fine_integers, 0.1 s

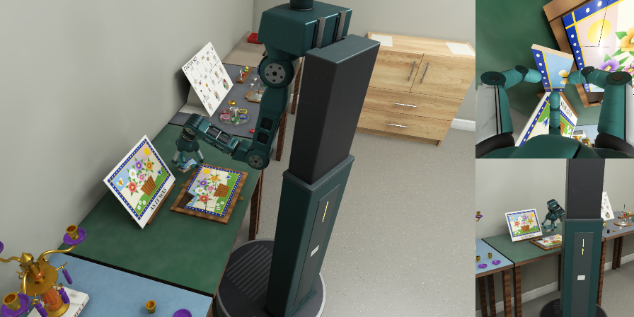R 410 149 55, 0 20 -98, -91 41 8, 37, tips 0 -32 140, 27 15 136, -15 9 131. Base. Camera -512 751 952, 56 -55 -62, -69 -72 2
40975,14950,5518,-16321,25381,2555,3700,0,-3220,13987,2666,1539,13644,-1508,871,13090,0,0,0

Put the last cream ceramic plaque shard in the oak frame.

35459,19664,5186,-17888,24418,2746,2241,0,-2220,13487,1667,940,13194,-1593,897,13129,-13,-1,-1
